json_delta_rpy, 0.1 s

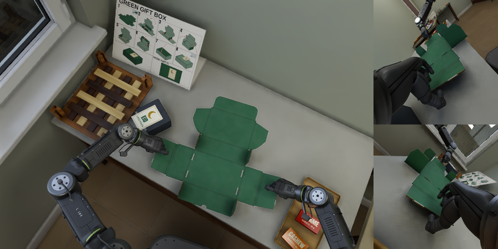R 480 -243 31, 3 23 -97, 12 97 23, 29, tips 13 11 91, 13 67 92, 5 37 63, -8 34 56, -18 33 50. L 492 251 31, 2 -23 -97, -8 97 -23, 29, tips 13 -11 90, 13 -68 91, 5 -37 62, -8 -34 56, -18 -33 50. Base. Camera 154 18 1316, 36 12 -93, 31 -95 0

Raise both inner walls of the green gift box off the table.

{"right": {"position": {"x": 0.4, "y": 3.4, "z": -3.6}}, "left": {"position": {"x": -0.3, "y": -3.3, "z": -2.9}}}
